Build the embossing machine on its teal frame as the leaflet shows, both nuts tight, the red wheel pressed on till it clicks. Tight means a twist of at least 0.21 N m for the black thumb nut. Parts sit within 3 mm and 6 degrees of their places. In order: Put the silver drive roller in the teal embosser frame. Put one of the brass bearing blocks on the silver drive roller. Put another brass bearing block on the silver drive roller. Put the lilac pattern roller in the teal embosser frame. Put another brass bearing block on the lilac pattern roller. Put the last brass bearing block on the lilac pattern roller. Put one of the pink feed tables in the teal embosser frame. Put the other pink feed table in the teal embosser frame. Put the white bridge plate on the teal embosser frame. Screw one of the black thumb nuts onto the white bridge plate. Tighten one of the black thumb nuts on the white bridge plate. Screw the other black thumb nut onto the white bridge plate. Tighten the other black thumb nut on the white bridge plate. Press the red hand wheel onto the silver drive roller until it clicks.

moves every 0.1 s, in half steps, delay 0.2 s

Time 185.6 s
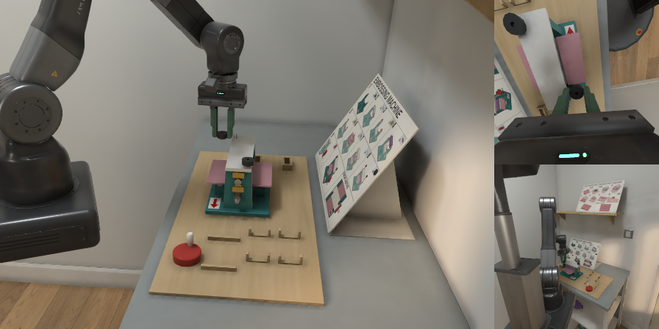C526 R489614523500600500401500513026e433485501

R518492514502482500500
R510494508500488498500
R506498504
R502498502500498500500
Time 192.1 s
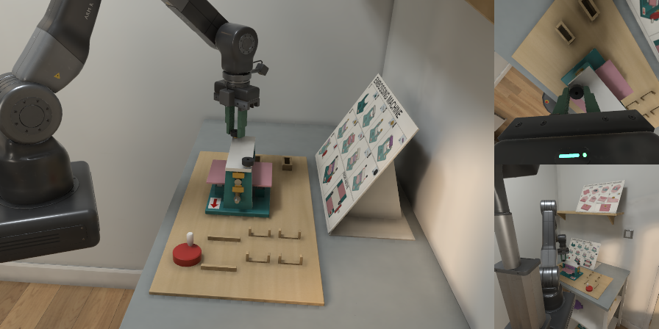C526 R496616528500600500575500434026e438489505

R500500498500494500500
R498498498500456500500
R498498498502418500500
R498498500502400500500
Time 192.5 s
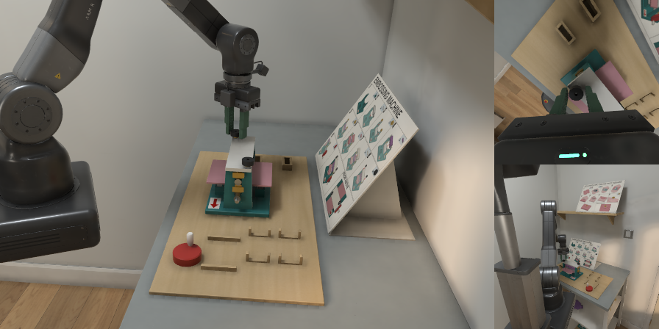C526 R496617529500600500579500439033e439489505

R498498498500398500500
R498498498500398498500
R498498498500398498500
R498498498500396500500
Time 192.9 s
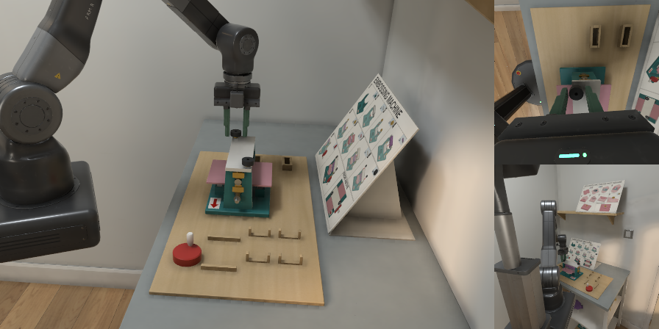C526 R496617529500600500600500509033e439489505

R498498500500396500500
R498500500500398500500
R498500498500398500500
R498498498500398500500
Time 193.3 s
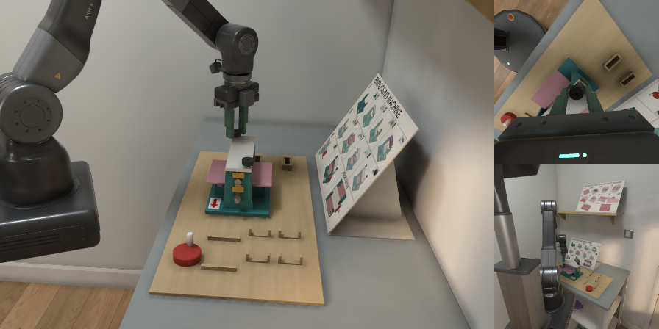C526 R496617529500600500563499577033e438489505

R498498498500398500500
R498498498500396500500
R498498498500396500500
R498498500500398500500
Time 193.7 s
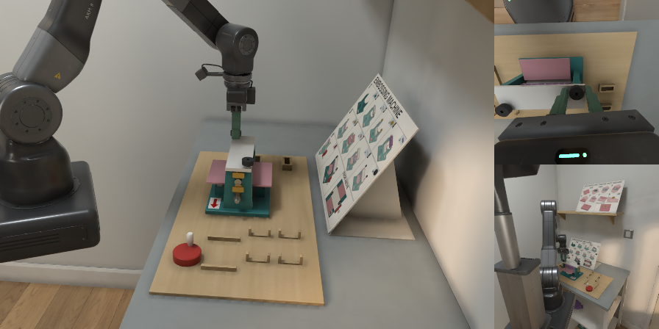C526 R496617529500600500491500600033e438489505

R500498500500398500500
R500500498500398498500
R498500498500398498500
R498498498500396500500
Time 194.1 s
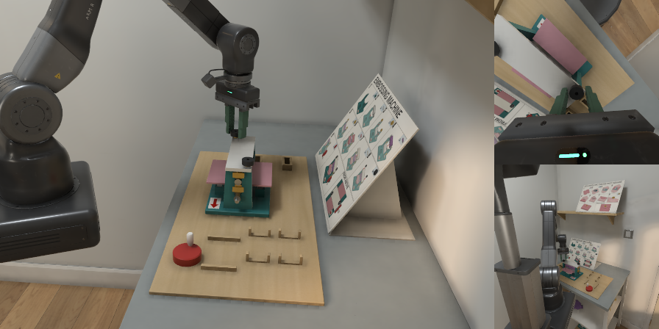C526 R496617529499600500423499564033e439489505

R498498498500396500500
R498498498500398500500
R498498498500398500500
R498498500500398500500
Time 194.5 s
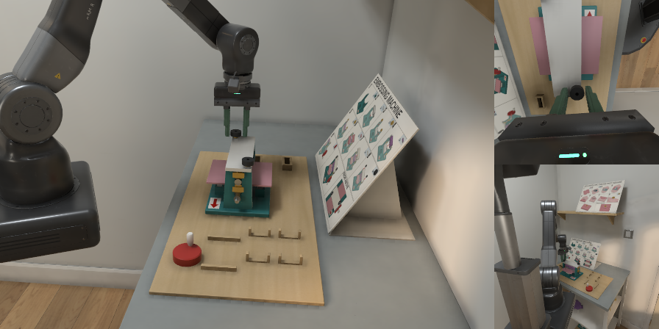C526 R496617529500600500400500490033e439489505

R498500500500398500500
R498498498502396500500
R498498498502396500500
R498498498500398498500
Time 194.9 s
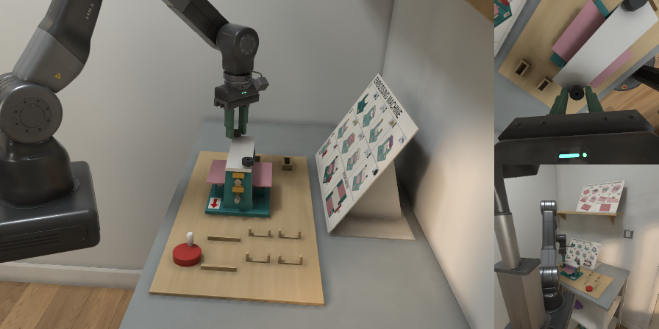C526 R496617529499600500436499423033e439489505

R498500498500398498500
R498498498500398500500
R498498498500404500500
R500498500500440500500
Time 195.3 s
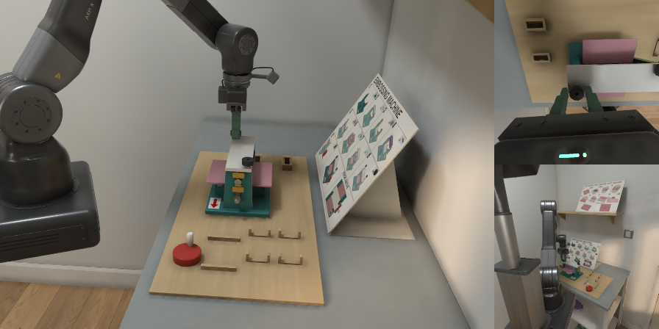C526 R496617529500600500510500400033e438489505

hold
R498500498
R498498498502500500500
R498498498
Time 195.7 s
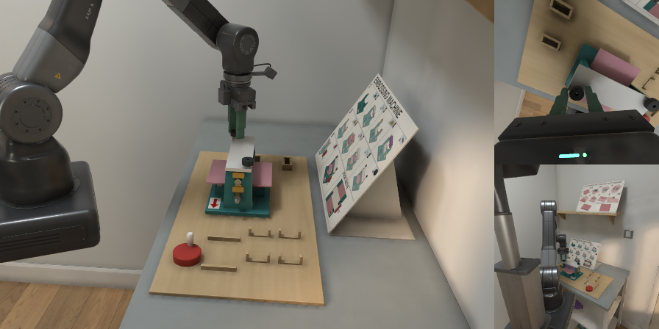C526 R496617529500600500544500410033e439489505

hold
R498500498500500500467
hold
hold
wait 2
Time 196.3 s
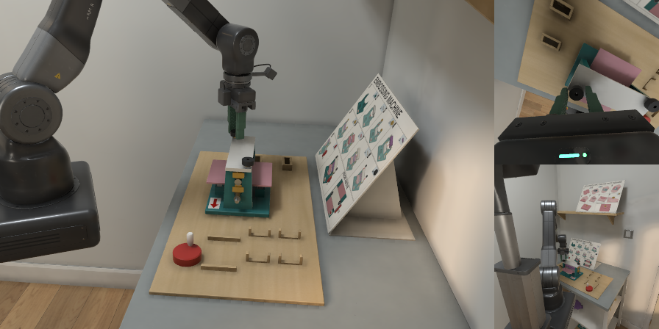C526 R496617529500600500545500410033e439489505

hold
R498498498500508500500
R498498498500544500500
R498498498500582500500
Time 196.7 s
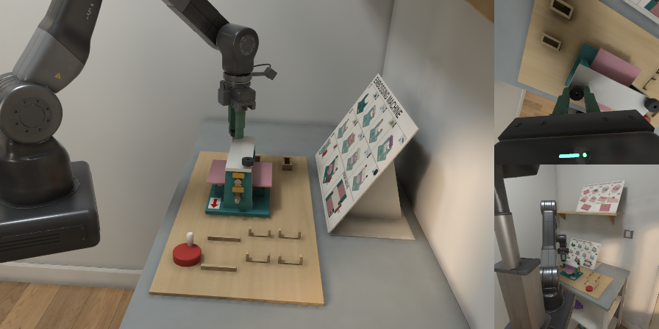C526 R496617529500600500545500410026e439489505

R498498498500600500500
R498498498500602500500
R498498498500602500500
R498498498500602500500
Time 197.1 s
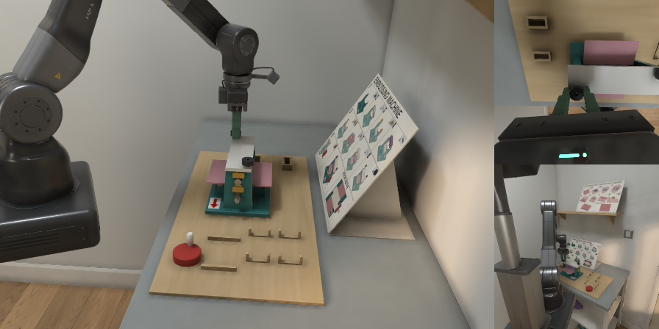C526 R496617529500600501494501400026e439489505

R498498500500604500500
R498498500500604502500
R498498500500602502500
R498498500500602500500
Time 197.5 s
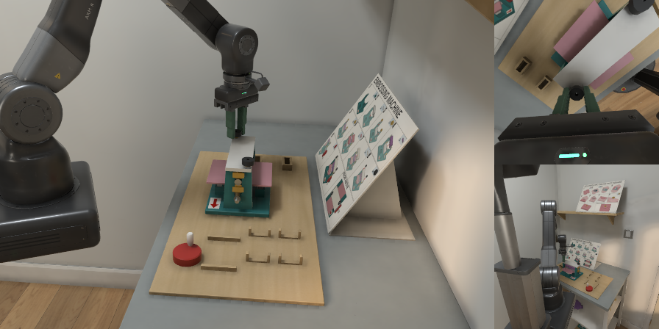C526 R496617529500600500425500434026e438489505

R500498500500604500500
R500498500500604500500
R500498500500602500500
R500498500500602500500
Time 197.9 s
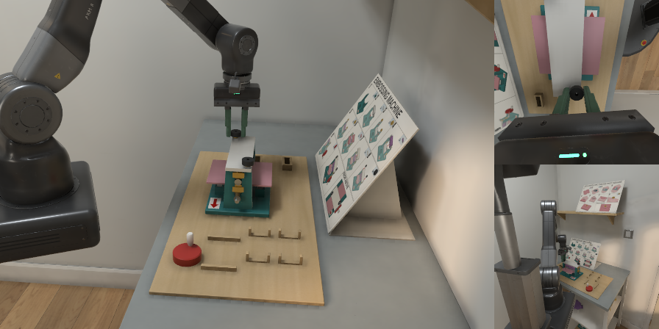C526 R496617529500600500400500506026e439489505

R500498500500604500500
R500498500502604500500
R500498500502602500500
R500498498500602500500
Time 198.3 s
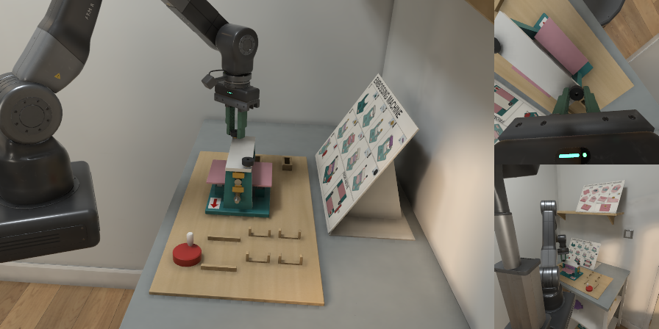C526 R496617529500600500434500575026e439489505

R498498498500602500500
R498498498500604500500
R498498498500604500500
R498498500500602500500
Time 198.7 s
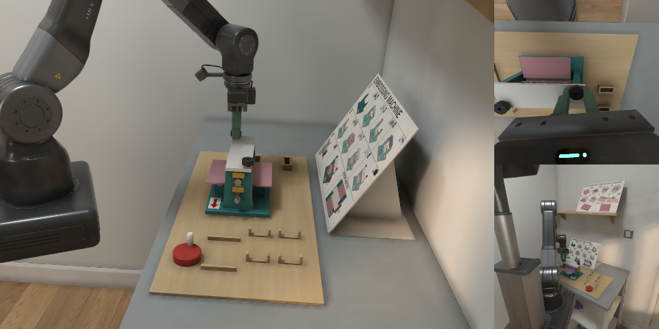C526 R496617529500600500506500600025e439489505

R498498500500602500500
R498498500500604500500
R498498500500604500500
R500498500500602500500
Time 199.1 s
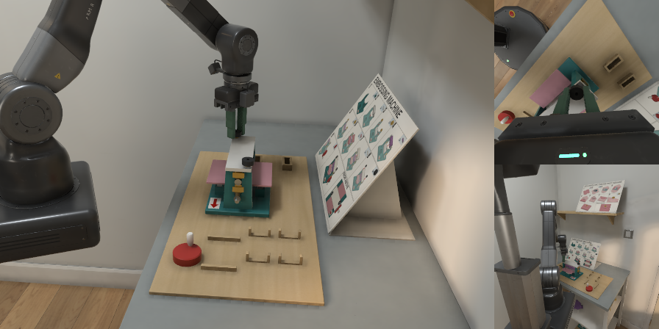C526 R496617529500600500575500566025e438489505

R500498500500602500500
R500498500502604500500
R500498500502604500500
R500498500500596500500
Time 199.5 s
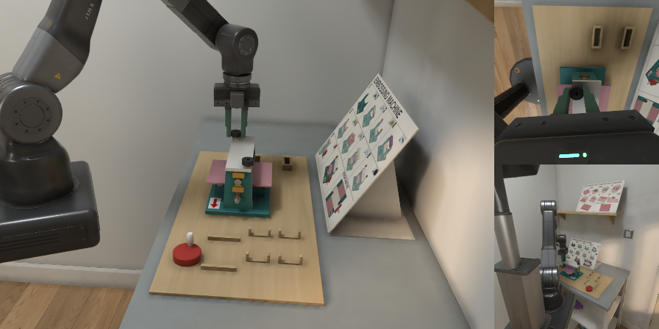C526 R496617528500600500600500494025e439489505

R500498500500558500500
R500498500500520500500
hold
hold
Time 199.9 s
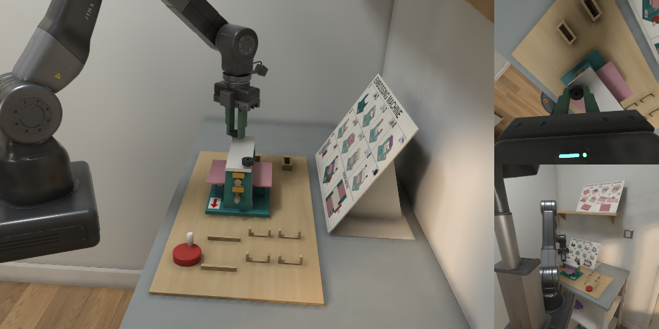C526 R496617529500600500576500435025e439489505

R500498500500498500510
R500498500500498500508
hold
hold
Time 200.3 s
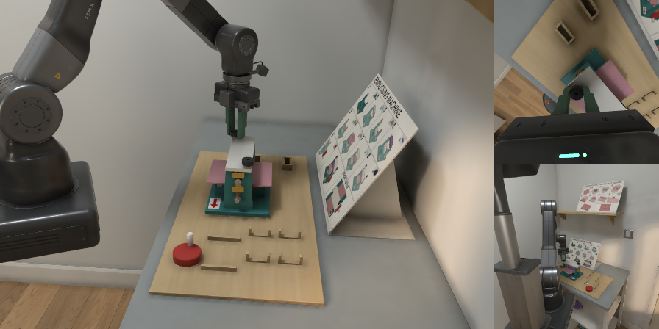C526 R496617529500600500575500434026e439489505

R498498498500492500500
R498498498500456500500
R498498498500418500500
R498498498502402500500
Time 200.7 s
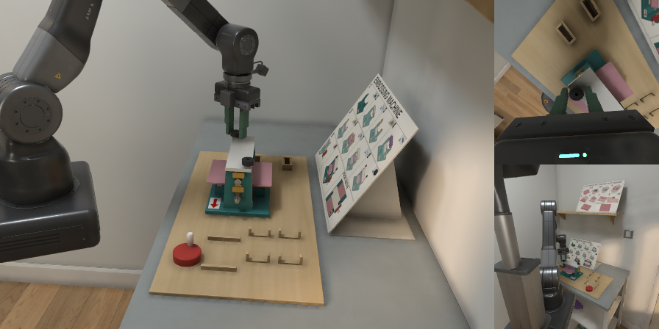C526 R496617529500600500580500439033e439489505

R498498498502398500500
R498500498500396500500
R498500498500396500500
R498498498500398500500
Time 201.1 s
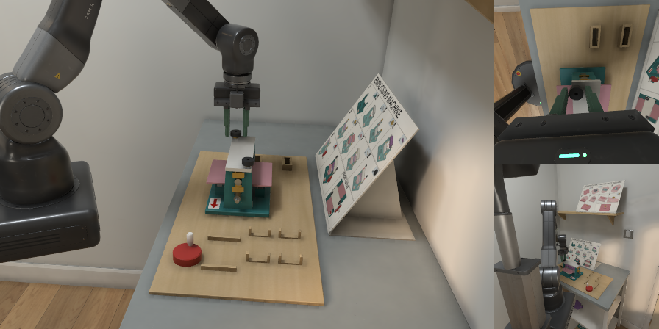C526 R496617529500600500600500509033e439489505

R498498498500398498500
R498498500500398498500
R498498500500398500500
R498498498500396500500
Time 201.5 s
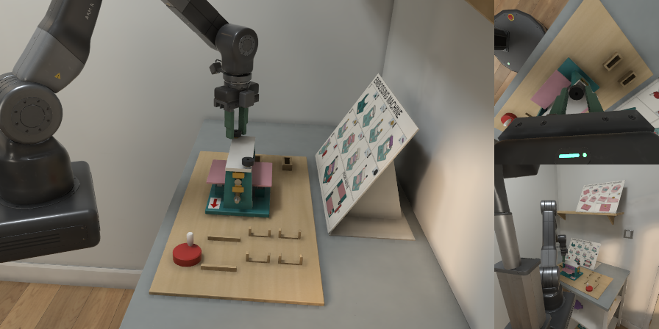C526 R496617529500600500564499577033e438489505

R498500498500396500500
R498498498500398500500
R498498498500398500500
R498498498500398500500
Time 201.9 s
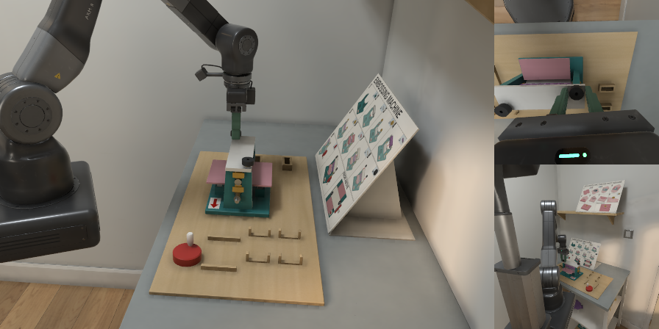C526 R496617529500600500490500600033e438489505

R498500498500398500500
R500500498500396500500
R500498498500396500500
R498498500500398498500
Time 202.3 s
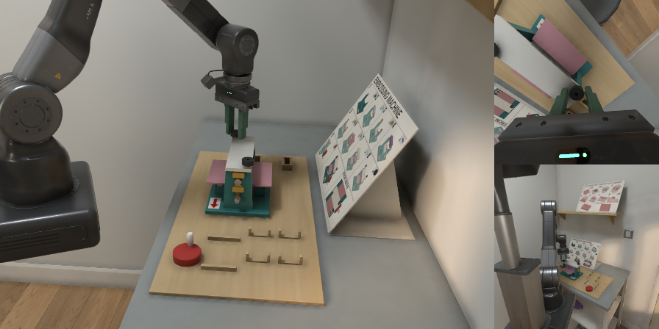C526 R496617529500600500423499564033e439489505

R498498500500398498500
R498498498500398500500
R498498498500398500500
R498498498500396500500
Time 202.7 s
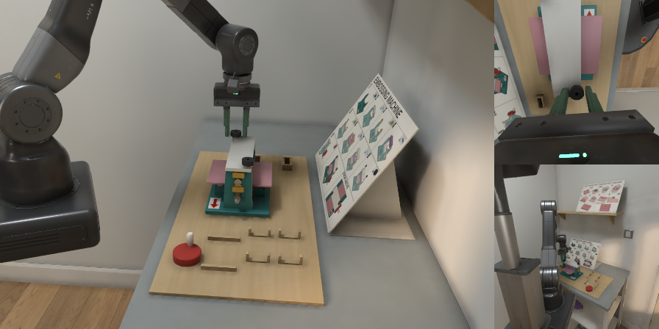C526 R496617529500600500400500491033e439489505

R498498498500396500500
R498498498500398500500
R498498500502398498500
R498498500502398498500
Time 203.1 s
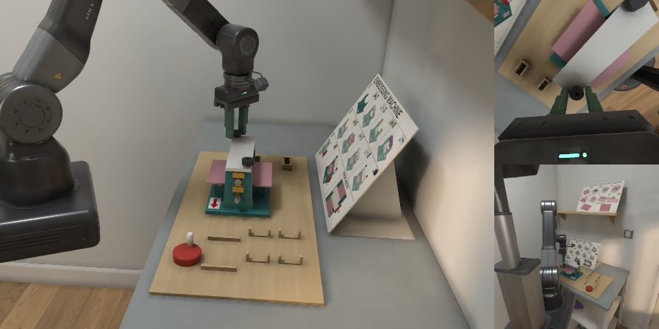C526 R496617529499600500436499423033e439489505

R498500498500404500500
R500500498500440500500
R500498498500480500500
R498498498
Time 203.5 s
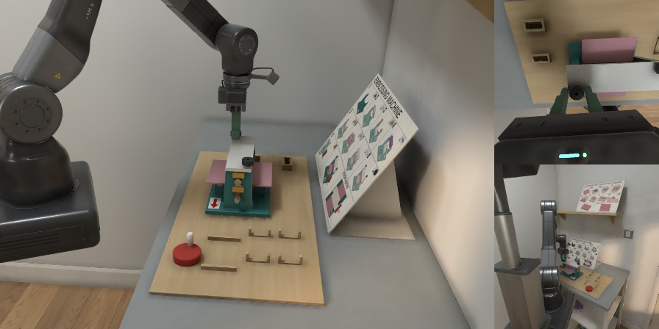C526 R496617529500600500503500400033e438489505

hold
R498498498500500500467
R498498498
hold
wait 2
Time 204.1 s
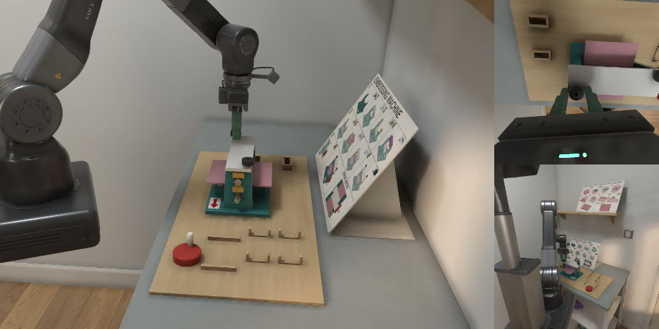C526 R496617529500600500507500400033e439489505

hold
R498498498500508500500
R498498498500544500500
R498500498500582500500
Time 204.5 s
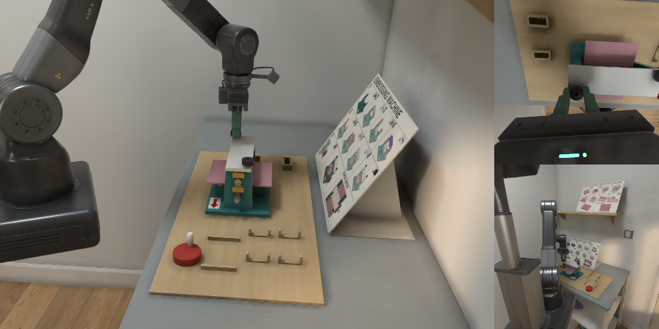C526 R496617529500600500507500400025e439489505

R498498498500600500500
R498498498500602500500
R498498500500602500500
R498498500500602500500
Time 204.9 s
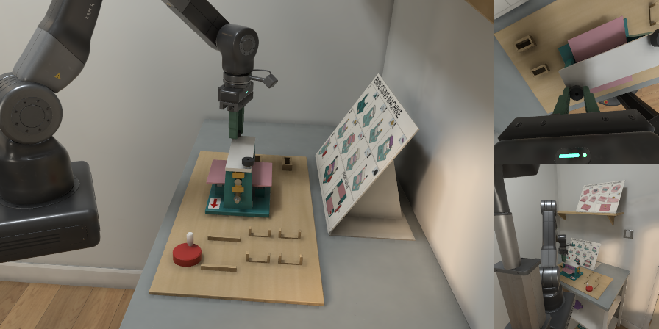C526 R496617529500600500456500410025e439489505

R498498500500602500500
R498498500500604500500
R498498500500604500500
R500498500500602500500
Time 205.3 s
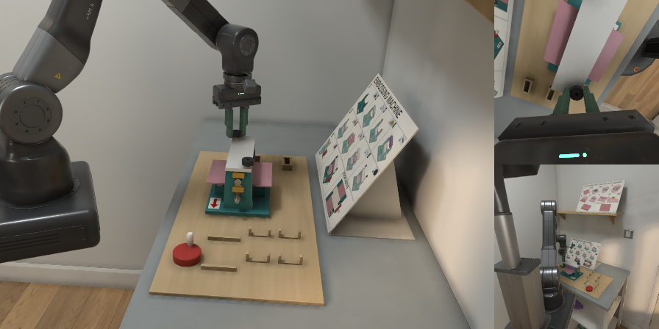C526 R496617528500600500406500467025e439489505

R500500500500602500500
R500500500500604500500
R500498500500604500500
R500498500500602500500
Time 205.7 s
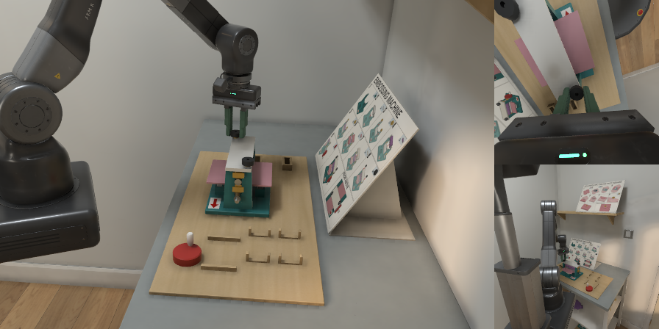C526 R496617528500600500410500544025e439489505

R500498500500602500500
R500498500500602500500
R500500500500602500500
R500500500500604500500
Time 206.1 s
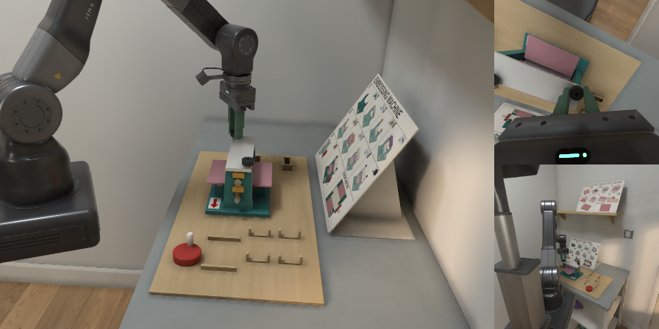C526 R496617529500600500467500595025e439489505

R500500498500604500500
R500498498500602500500
R500498498500602500500
R500500498500602500500
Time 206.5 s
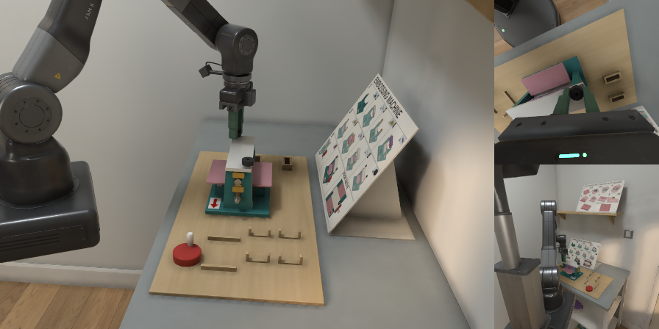C526 R496617529500600500544500590025e439489505

R500498498500602500500
R500498498500604500500
R500498498500604500500
R500498498500602500500
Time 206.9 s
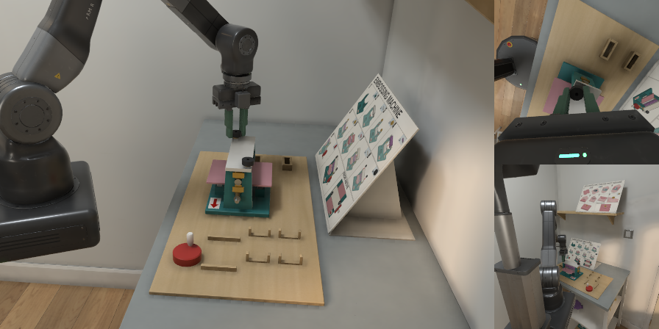C526 R496617529500600500594500533025e439489505

R500500498500602500500
R500500498500596500500
R498498498500560500500
hold
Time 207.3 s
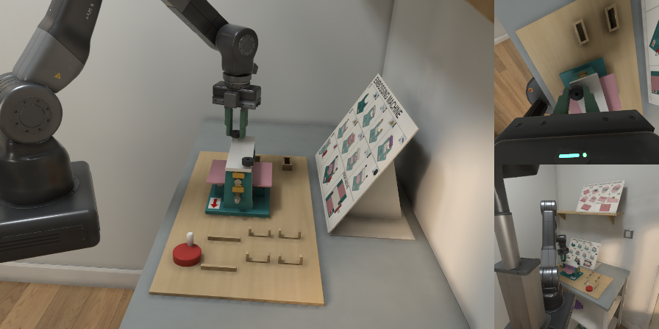C526 R496617529500600500590500457025e439489505

hold
R498498498500500500500
hold
R498498498500500500510
R498498498500500500508
hold
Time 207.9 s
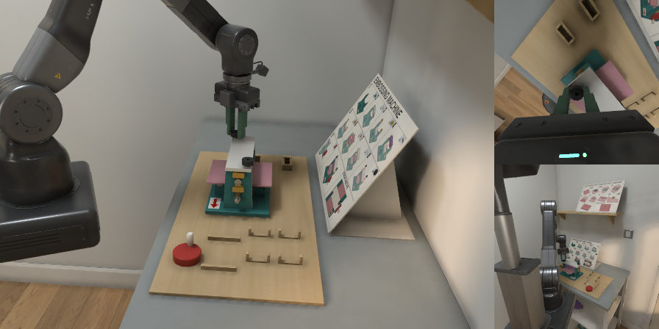C526 R496617529500600500576500435025e439489505

hold
R498500498500494500500
R498500498500456500500
R498498498500418500500
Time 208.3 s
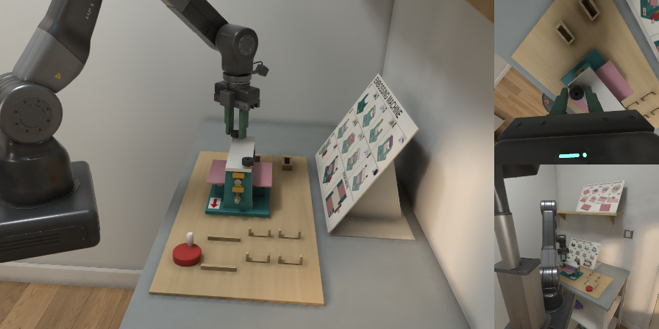C526 R496617529500600500576500434033e439489505

R498498498500402500500
R498498498502398500500
R500498500502396500500
R500498500500396500500
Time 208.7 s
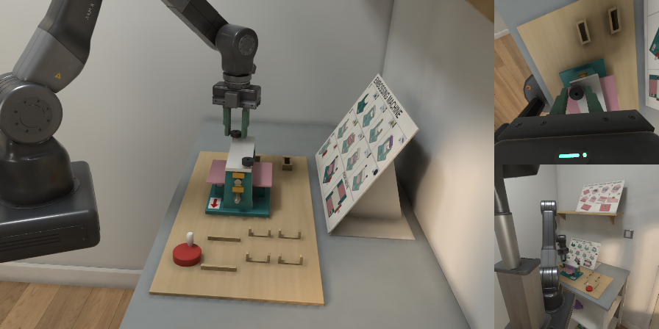C526 R496617529500600500598500480033e439489505

R498500498500398500500
R498500498500398500500
R498498498500396498500
R498498498500396498500
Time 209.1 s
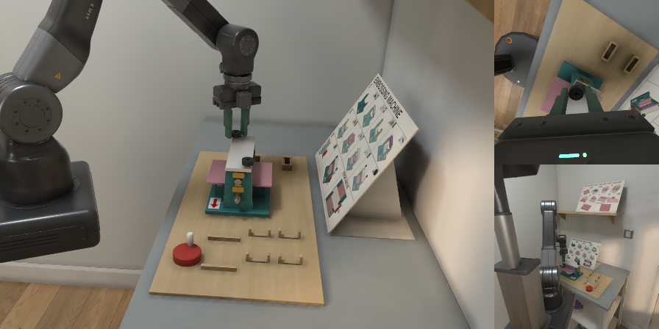C526 R496617529500600500583500555033e439489505

R498498498500398500500
R498498500500398500500
R498498500500398500500
R498498498500398500500
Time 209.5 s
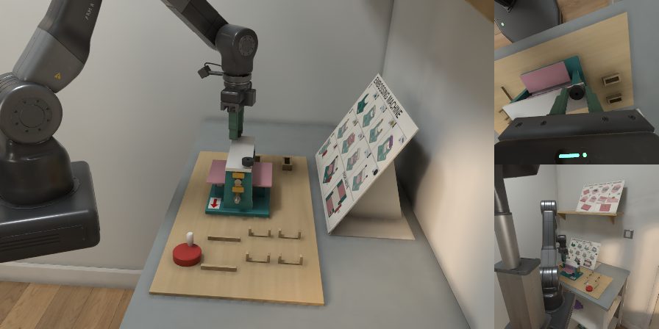C526 R496617529500600500519499598033e439489505

R498500498500396500500
R498500498500396500500
R498498498500398500500
R498498498500398498500
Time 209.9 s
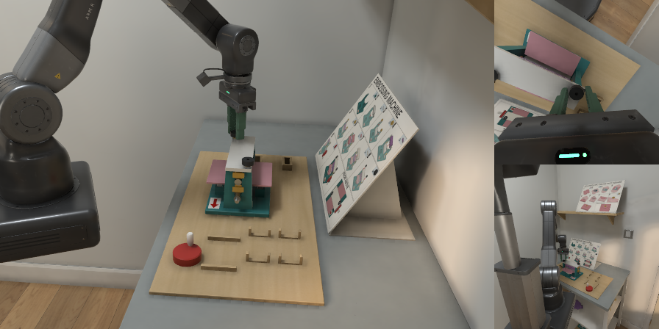C526 R496617529500600501444499583033e439489505

R500498498500398498500
R498498498500398500500
R498498498500398500500
R498498500500396500500
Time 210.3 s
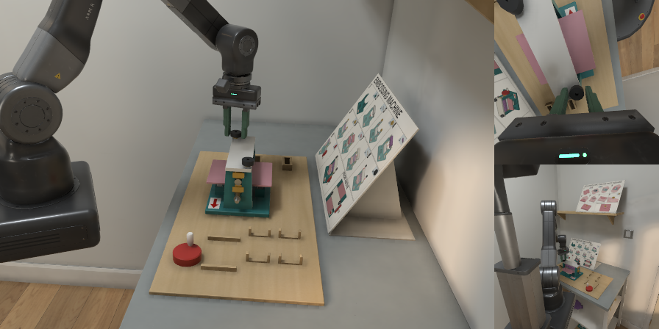C526 R496617529500600500402500520033e439489505

R498498500500396500500
R498500498500398500500
R500498498500398498500
R500498498502398498500
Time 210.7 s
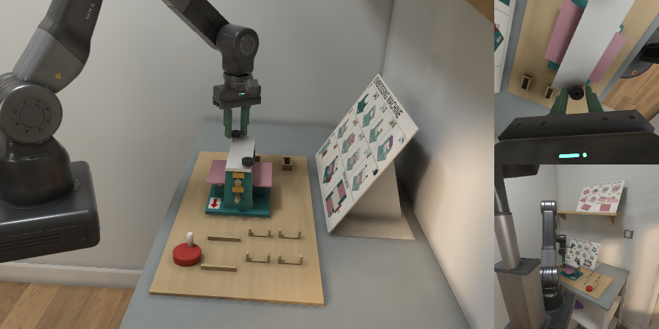C526 R496617529499600500417499444033e439489505

R498498498502396500500
R498498498500404500500
R498498500500442500500
R498500500500480500500
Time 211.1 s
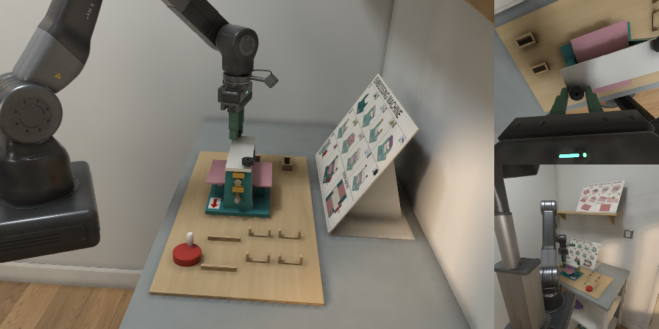C526 R496617529500600500481500402033e439489505

R498500498
hold
R498498498500500500467
hold
